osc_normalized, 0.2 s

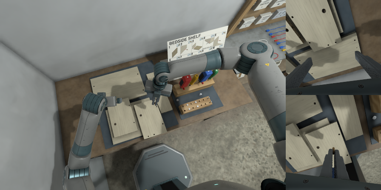R 512 -33 1021, -20 12 -97, -51 -86 0, 6. L 600 218 1036, 33 -9 -94, 25 97 0, 128. Base. Camera 301 112 1810, 33 -11 -94, -31 -95 0

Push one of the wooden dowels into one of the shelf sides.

[0.099, 0.205, -0.039, 0.033, 0.029, -0.374, 1.00, 0.000, 0.000, 0.000, 0.000, 0.000, 0.000, -1.00, 0.000, 0.000, 0.000]
